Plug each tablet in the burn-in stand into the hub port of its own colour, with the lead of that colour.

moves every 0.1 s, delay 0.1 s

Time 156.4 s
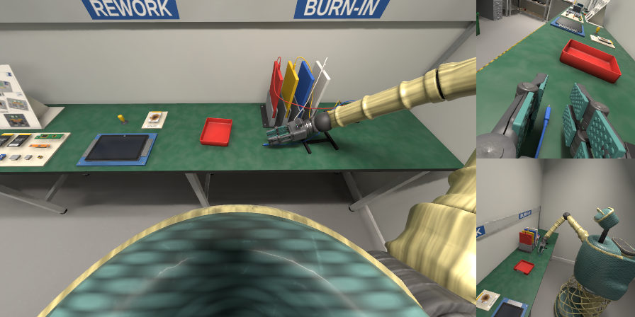C554 R536640378406534492491500600032e640528324

hold
hold
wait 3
R499501500
hold
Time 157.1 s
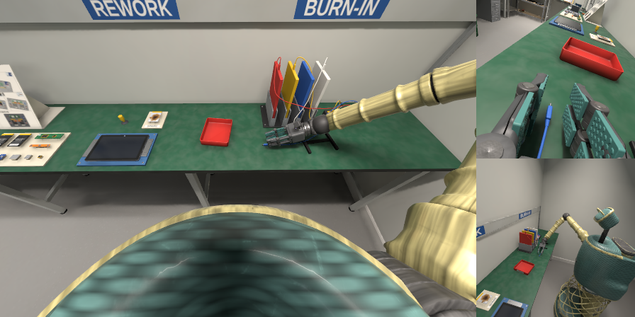C554 R536641378406534493492499600032e640529324

hold
hold
R497502497500499500500
R495504494500498500500
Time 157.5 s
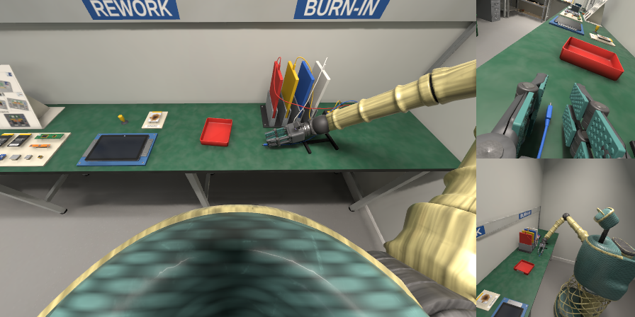C554 R535641378406534492491500600032e640529325

R496504494
R499503494
R500502494
R500501494
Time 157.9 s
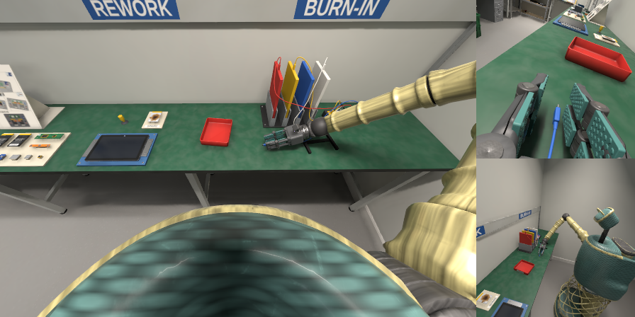C554 R534643375406534491490500600032e640530325

R500500495
R500500494
R500499494
R500499496
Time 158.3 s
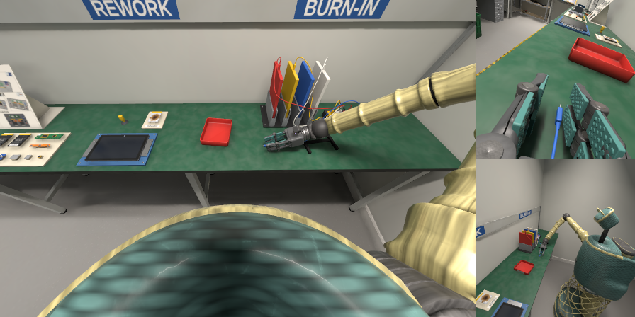C554 R534643372406534491490499600032e641530324

R502496502
R503493508
R502493510
R501495508
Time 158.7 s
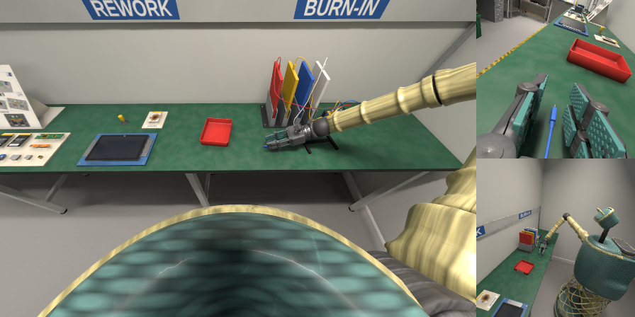C554 R536641375406534491490499600032e641528323

hold
R500499501
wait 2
R499500500500500500487
R499502500500500501500
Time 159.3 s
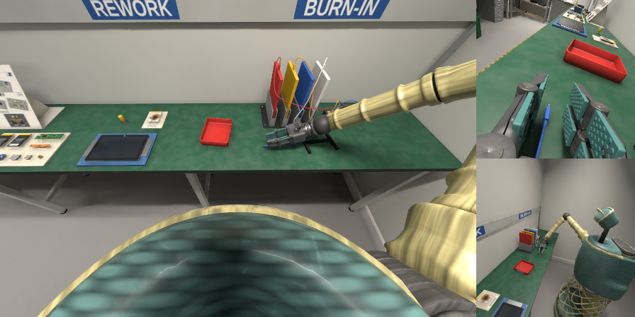C554 R536640376406534491490500600032e640528324

R499504499499500502500
R500505498499500503500
R500505499500500503500
R500504499500500502500
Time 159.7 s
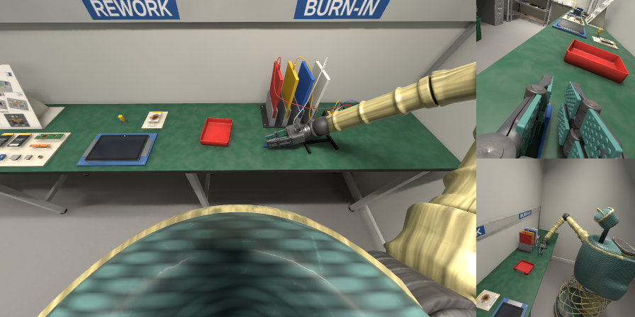C554 R536642375405531491490500600019e642532324

R499504499
R499504500
R499504500
R500504500
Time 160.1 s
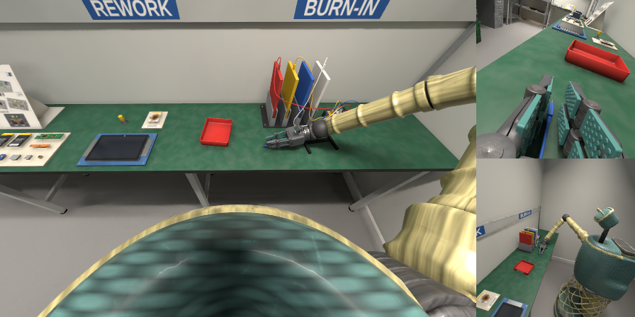C554 R536644375405530491490500600019e642534325

R500503500
R499502500
R499502500
R500502499
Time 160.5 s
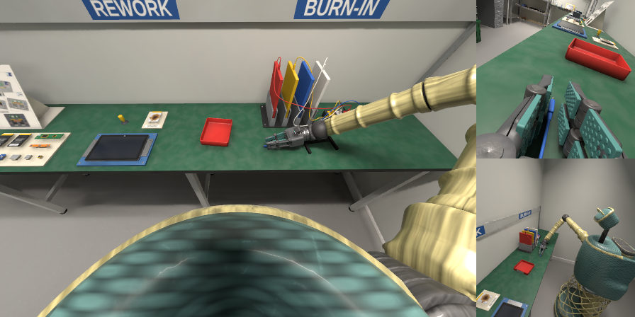C554 R535645376405530491490500600019e641535326

R500500500
hold
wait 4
R500500499500500500491
R500499499500500500491
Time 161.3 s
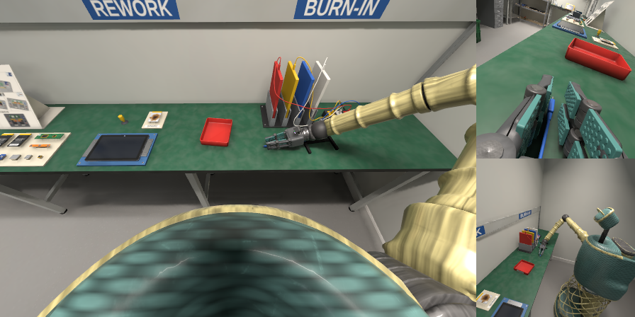C554 R536645375405529491490500600018e642535326

R500499500500500500482
hold
hold
hold
hold
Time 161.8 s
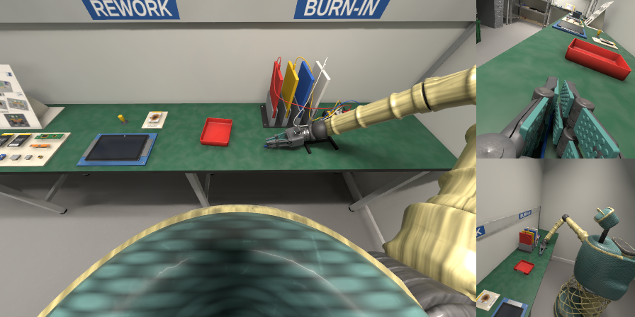C554 R536645376405529491490500600006e642535326

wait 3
R499486499502500499500
R499472499505500497500
R500464499509499494500
R500462501513497492500
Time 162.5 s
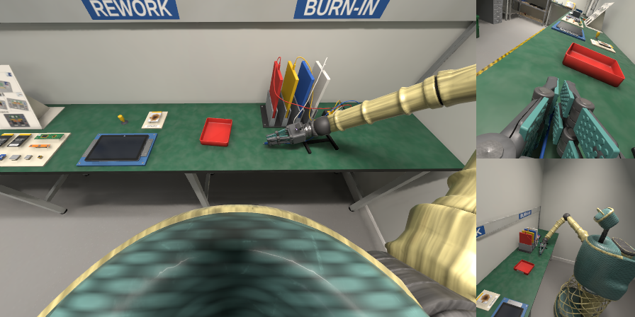C554 R536635375406534493490493599006e643526320

R503462503515496491500
R505463505515496490500
R506464506515496490500
R506465507515495490500
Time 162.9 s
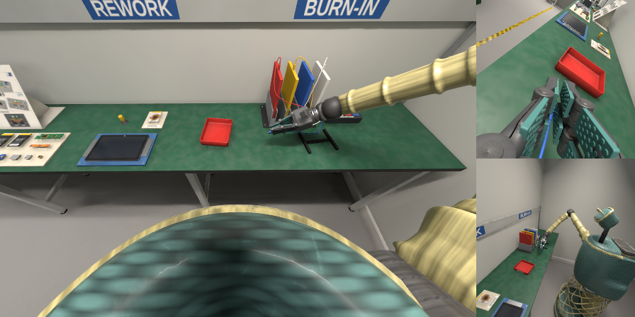C554 R538619377412548497482472594006e641508310

R507466508514494490500
R508466509514494489500
R509467510514494489500
R510468511513494489500
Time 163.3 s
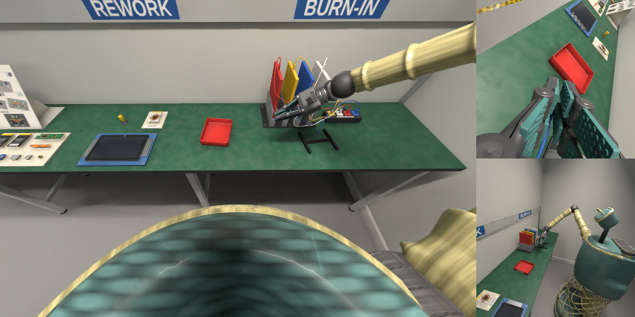C554 R542604381421562502468456584006e634492300

R510470512513493489500
R511472513512493489500
R512472514512493488500
R512472515512492488500
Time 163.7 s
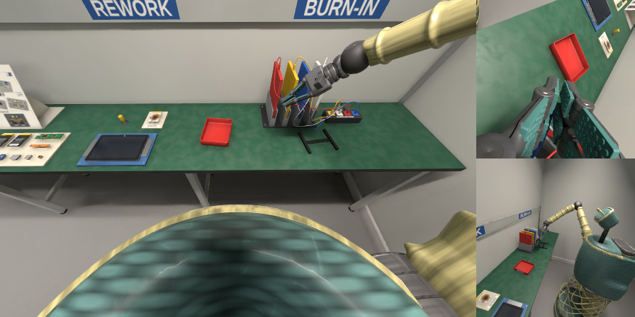C554 R547591387432573508452448570006e625479293

R512474516511492488500
R513476517511492488500
R514476517511492488500
R515477518510491487500
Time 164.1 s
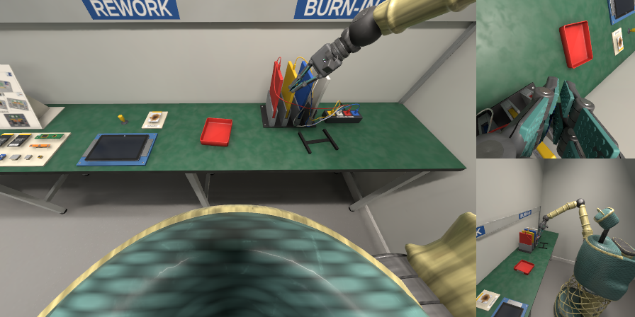C554 R553580395445582513434447554006e616471289

R514477518509491487500
R514478519509491487500
R515479519509491486500
R515479519508491486500
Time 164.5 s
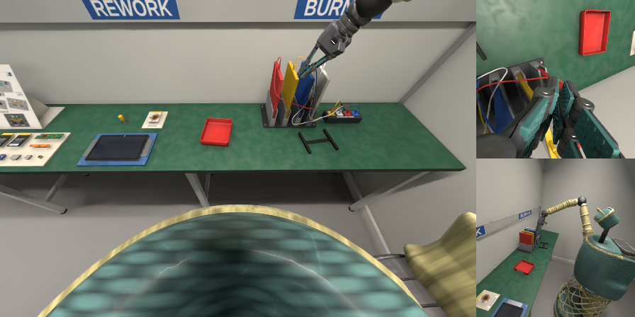C554 R560571403460590518418456536006e607465288

R515480520508491486500
R515480521507491486500
R516481521506490486500
R516483522506490485500
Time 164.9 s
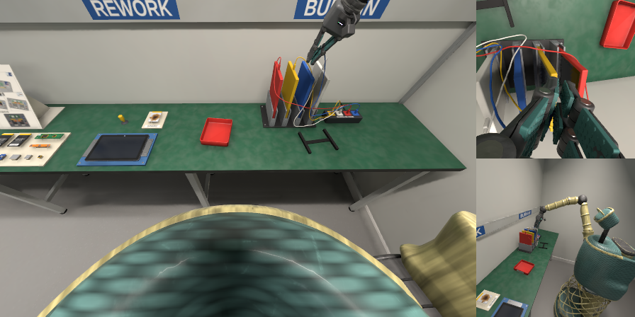C554 R567562412476594523406471519006e598462289

R516486524506490485500
R515489525505490485500
R512498525504491485500
R508506525503492486500
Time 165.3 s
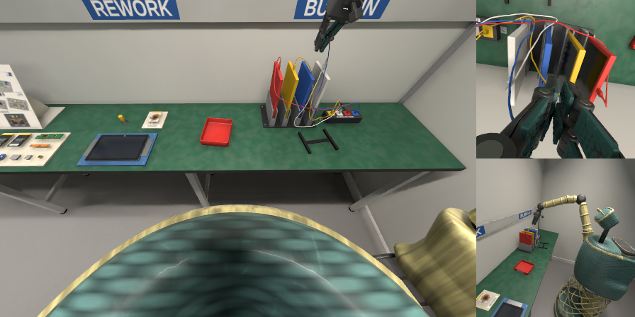C554 R574557423493596528400492502006e589462295

R503510520502495491500
R501511514
R500508506
R500502501500500500500
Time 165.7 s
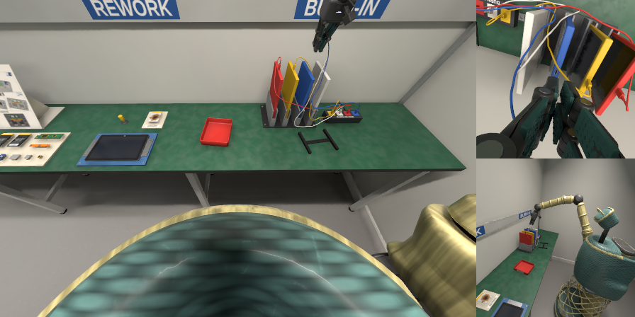C554 R575562430499596529400500498006e584464301

R499499499
hold
hold
R500512499
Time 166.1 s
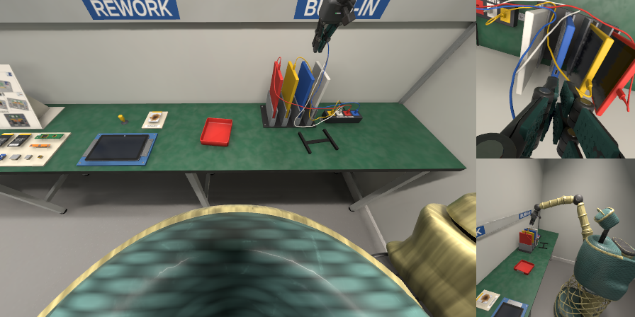C554 R575561430499596529400500498006e584464301

R500524498
R500529498
R501528499500499500500
R501522498
